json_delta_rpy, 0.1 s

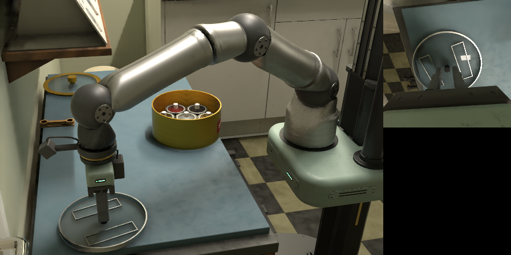R 635 331 870, 0 0 -100, 1 -100 0, 25. Base. Camera 638 1080 1452, -20 -86 -48, -98 22 2

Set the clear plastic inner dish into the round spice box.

{"arm": {"position": {"x": 0.1, "y": 0.0, "z": -3.1}}}
